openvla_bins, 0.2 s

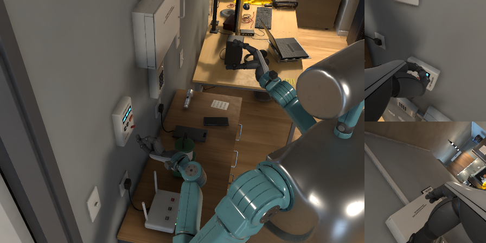R 177 -233 1241, -96 -25 14, 28 -82 49, 96, tips 15 -12 123, 21 106 124, 4 106 125. L -106 28 1192, -35 -92 19, 61 -38 -70, 0, tips 33 -78 94, 29 -110 121, 5 -40 64. Camera 2172, 1 -76 -65

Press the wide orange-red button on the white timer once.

128 128 128 128 128 128 255 128 128 128 128 128 128 128 128 128 131 112 159 121 124 101 0 128 128 128 128 128 128 128 128 128
